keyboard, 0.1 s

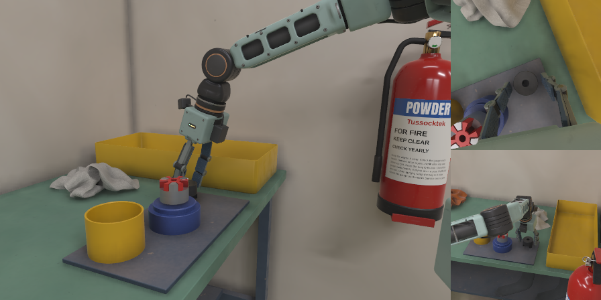R -86 236 710, -28 95 15, 48 0 88, 74. Camera 284, 0 21 98, 100 -2 0

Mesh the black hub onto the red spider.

> x32
